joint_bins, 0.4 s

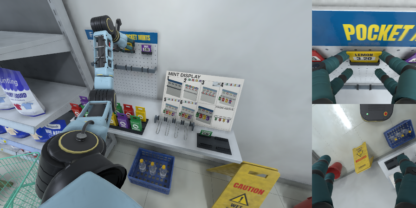R joints -13 147 46 101 -33 94 134, 374 -170 390, 0 0 -100, 0 100 0, 112, tips 19 -66 131, 19 66 131, -19 66 131, -19 -66 131. L joints 57 53 20 73 24 -89 81, 514 701 374, 71 41 -57, 50 -87 0, 49, tips 18 33 131, 19 -33 131, -19 -29 131, -19 29 131. Torso joints 649. Base. Head 45 40. Camera 112 61 559, 54 54 -64, 71 -71 0

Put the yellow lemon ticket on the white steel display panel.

128 128 128 128 128 128 128 255 128 128 128 128 128 128 128 128 128 128 128 128 125 127 130 130 128 128 128 76 128 128 128 128 126 128 128 127 128 128 128 128 128 128 128 128 128 128
